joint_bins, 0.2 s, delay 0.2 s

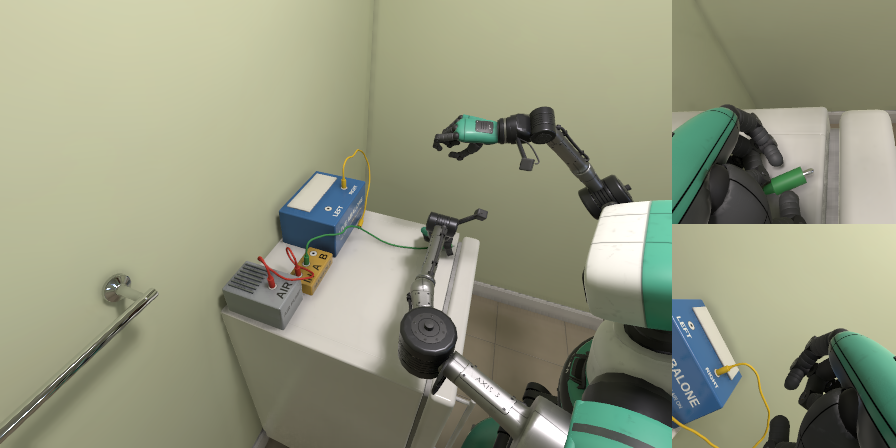R joints 102 71 -44 115 74 -64 1, 580 -259 1147, 65 -9 -76, 65 59 49, 13, tips 17 27 107, 18 67 108, 7 44 74, -10 40 66, -21 39 60. L joints 105 -3 -87 71 84 -51 35, 512 -264 853, -25 -23 -94, -69 73 0, 13, tips 18 -27 106, 17 -67 108, 7 -43 74, -9 -40 66, -22 -39 60. Torso joints 128. Base. Camera 293 526 1553, 49 -60 -63, -78 -63 -1

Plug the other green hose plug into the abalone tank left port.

128 128 128 128 128 128 128 36 128 128 128 128 128 128 128 128 128 128 128 128 128 128 128 127 128 127 129 127 129 129 36 128 128 128 128 128 128 128 128 128 128 128 128 128 128 128 128 128 128 128
